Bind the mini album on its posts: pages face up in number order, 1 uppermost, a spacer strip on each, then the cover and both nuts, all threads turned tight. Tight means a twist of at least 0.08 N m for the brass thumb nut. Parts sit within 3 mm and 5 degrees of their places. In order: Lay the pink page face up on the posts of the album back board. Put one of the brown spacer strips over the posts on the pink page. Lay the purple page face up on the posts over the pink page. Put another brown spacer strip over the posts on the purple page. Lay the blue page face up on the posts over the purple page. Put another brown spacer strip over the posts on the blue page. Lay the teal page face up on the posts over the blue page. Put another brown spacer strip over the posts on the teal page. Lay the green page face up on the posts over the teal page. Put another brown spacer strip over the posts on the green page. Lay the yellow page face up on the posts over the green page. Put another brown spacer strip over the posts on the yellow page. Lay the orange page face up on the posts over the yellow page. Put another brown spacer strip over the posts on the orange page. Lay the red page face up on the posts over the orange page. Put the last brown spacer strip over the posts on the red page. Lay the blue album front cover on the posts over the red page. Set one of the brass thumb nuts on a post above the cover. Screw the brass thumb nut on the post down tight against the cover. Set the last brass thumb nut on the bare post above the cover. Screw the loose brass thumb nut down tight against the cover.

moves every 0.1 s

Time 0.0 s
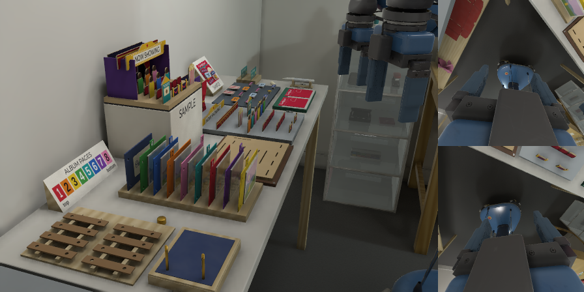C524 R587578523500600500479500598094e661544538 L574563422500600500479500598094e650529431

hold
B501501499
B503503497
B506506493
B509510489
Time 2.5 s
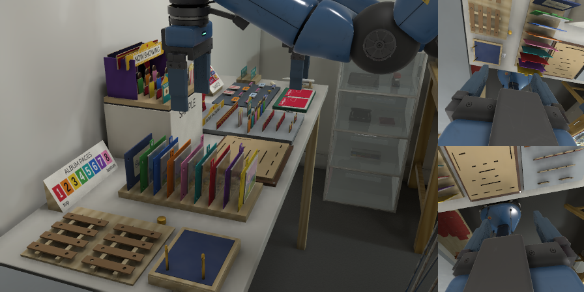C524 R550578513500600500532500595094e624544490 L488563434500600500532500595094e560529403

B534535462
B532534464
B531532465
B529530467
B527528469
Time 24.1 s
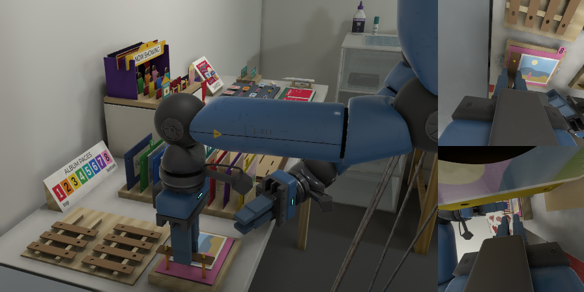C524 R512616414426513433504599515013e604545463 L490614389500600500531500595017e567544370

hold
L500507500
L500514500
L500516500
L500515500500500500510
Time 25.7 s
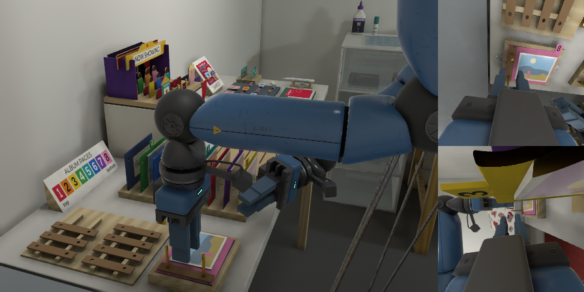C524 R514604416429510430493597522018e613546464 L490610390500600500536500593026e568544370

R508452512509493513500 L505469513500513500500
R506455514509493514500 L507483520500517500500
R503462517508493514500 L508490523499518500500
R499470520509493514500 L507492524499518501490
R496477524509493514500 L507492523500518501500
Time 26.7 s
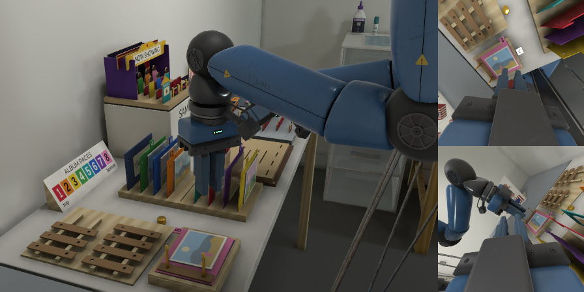C524 R512577442447504415438566542018e613546463 L499597414497600499586503551016e563544365

R489496532509493514500 L508493524501518500500
R490496532509493514500 L508493525501518500500
R490496532509493513500 L509494525500518501500
R490496532509493513500 L510495526500518501500
R490496532510493514500 L510495527500518500500
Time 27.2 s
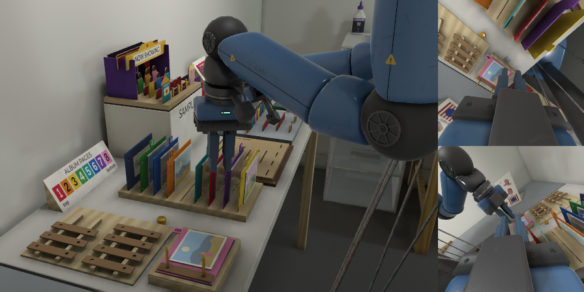C524 R506575461458506409417539541018e596544473 L504593428496600500598504518016e557545367

R490497532510493514500 L509496527500517500500
R490497532509493513500 L509497529500517500500
R489496532509494513500 L511498530500518500500
R489497532510494514500 L511498531500518500500
R491497530509493513500 L511500531500517501500
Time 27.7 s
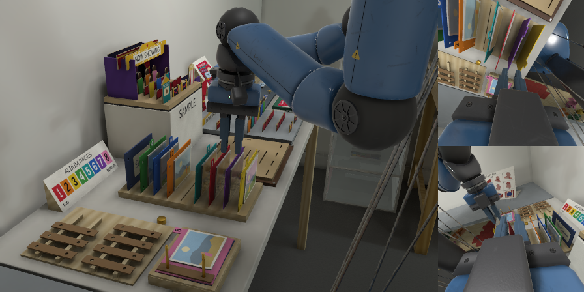C524 R500573479467512406406508534018e579537487 L509592445495600501599505484016e550546375

R493497524507494510500 L510507528500516501500
R495498516505497507500 L507515522500513500500
R497499507503499503500 L503523512500507500500
L500527504
L499525500501500500500
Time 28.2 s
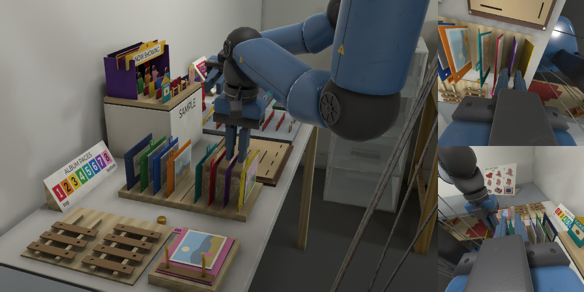C524 R498573485470515406405498530018e572532494 L511603454495600501595505468016e548545380

R501500499500500500500 L499519499
L500510499
R500500501
hold
hold
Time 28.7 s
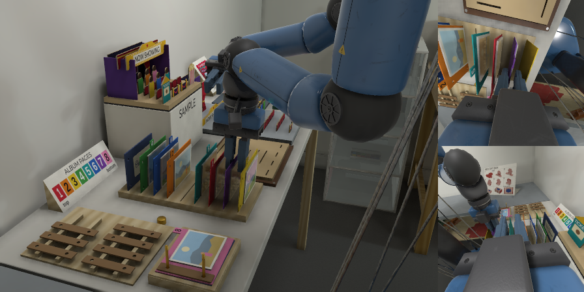C524 R498573485470515406405498530018e572532494 L511607453495600502595505468016e548545380

L499500500
L499500500500500500484
hold
hold
hold
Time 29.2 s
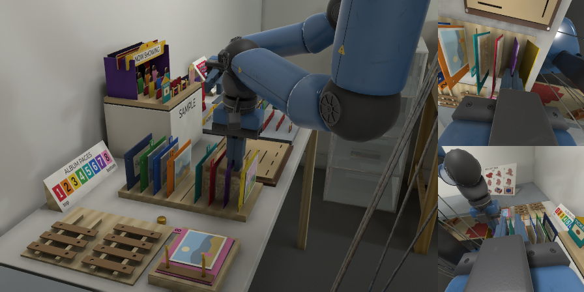C524 R498573485470515406405498530018e572532494 L510607453495600502595505469004e548545380

hold
hold
L500499500
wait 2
L501490500
L501480500501500500500
L501466500504500499500
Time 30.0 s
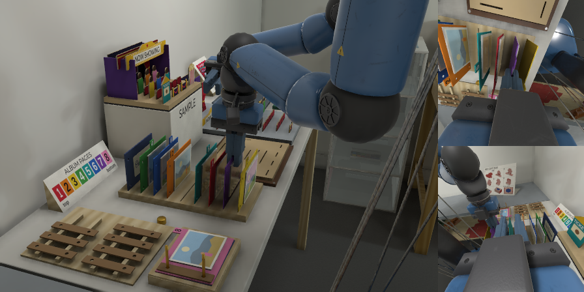C524 R497573485470515406404498530018e572532494 L510602453496600503595505469004e548546380

L501460498509501498500
L501461496513501496500
L499459496516501494500
L497459496517501494500
L495460496517501494500
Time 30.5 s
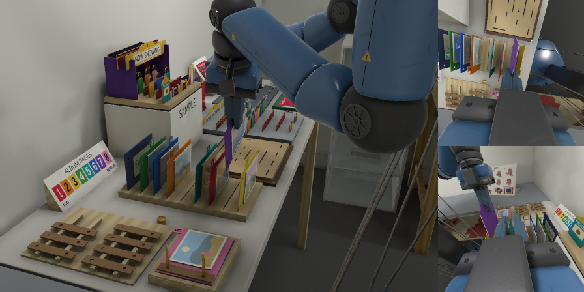C524 R498573485470515406405498530018e572531494 L510580451505595530595505469004e552546372

L489463498517501493500
L481468500517500493500
L467482504514499494500
R500500499 L456496507511499495500
R497501492 L460502507508499496500
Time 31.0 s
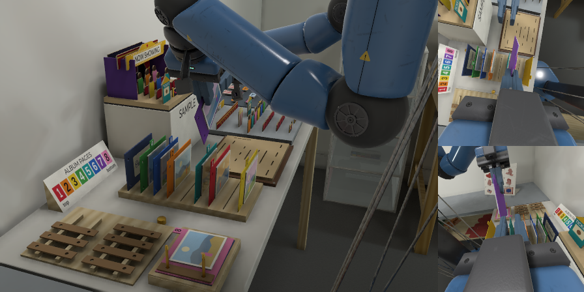C524 R498573484470515406405498530018e572532494 L494569453515582555595503470004e548546376

R494503484 L472502504505499498500
R492503477 L487500501502500499500
R492503474 L498499500
R494503477
R496502482
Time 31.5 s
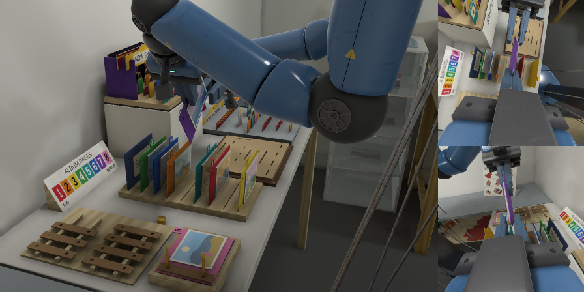C524 R494575472471515406404498529018e573534488 L488569453516580557595502470004e543545379

R497501491
hold
R499500500
hold
hold
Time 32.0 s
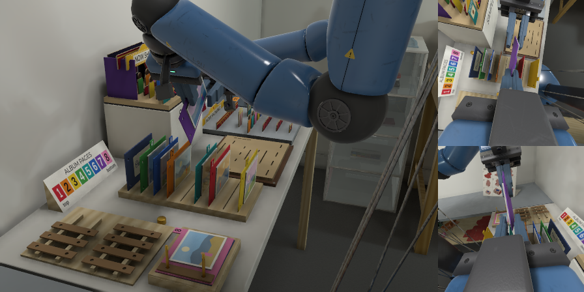C524 R493575470470515406404498530018e573534487 L488569454516581557595502470004e543545379

hold
R501499500
R501499500
hold
hold
R500500500500500501482
